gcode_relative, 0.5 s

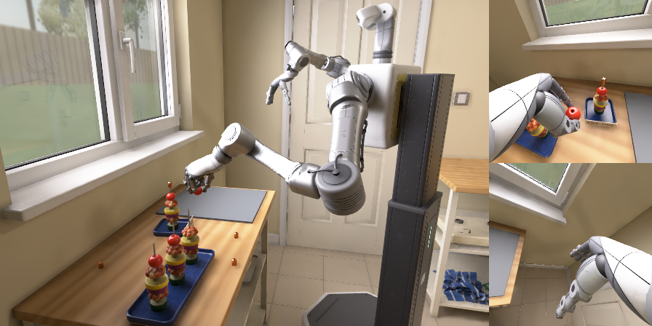R 559 -58 430, 0 0 -100, 100 0 0, 104, tips 9 -10 133, 25 112 135, 7 113 135, -11 113 131. L 387 592 190, 39 -18 -90, -41 -91 0, 16, tips 15 -27 134, 17 -69 135, 7 -49 68, -11 -47 60. Base. Camera -397 1192 536, 67 -70 -26, -73 -69 -1

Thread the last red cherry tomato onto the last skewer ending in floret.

T2 G91 G1 X-90.9 Y64.2 Z17.2 A-0.2 B-0.1 C0.9 S0.4
